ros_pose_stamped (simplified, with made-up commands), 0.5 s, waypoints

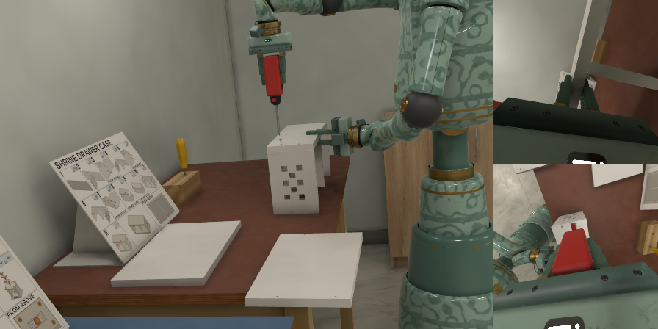R 474 127 1182, 0 -1 -100, 100 -7 0, 42. L 394 -11 992, 95 -31 1, 0 -2 -100, 17. Base. Camera 301 1728 1297, 16 -96 -21, -98 -14 -11
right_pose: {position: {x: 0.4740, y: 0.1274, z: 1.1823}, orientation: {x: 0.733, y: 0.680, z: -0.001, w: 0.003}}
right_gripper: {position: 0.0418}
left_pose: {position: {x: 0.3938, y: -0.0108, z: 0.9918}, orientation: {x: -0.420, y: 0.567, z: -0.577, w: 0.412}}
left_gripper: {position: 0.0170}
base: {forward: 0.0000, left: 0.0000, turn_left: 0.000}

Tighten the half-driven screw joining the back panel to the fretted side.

right_pose: {position: {x: 0.4732, y: 0.1263, z: 1.1835}, orientation: {x: 0.733, y: 0.680, z: -0.001, w: 0.002}}
right_gripper: {position: 0.0318}
left_pose: {position: {x: 0.3943, y: -0.0107, z: 0.9932}, orientation: {x: -0.425, y: 0.554, z: -0.590, w: 0.407}}
left_gripper: {position: 0.0000}
base: {forward: -0.0002, left: -0.0001, turn_left: 0.000}
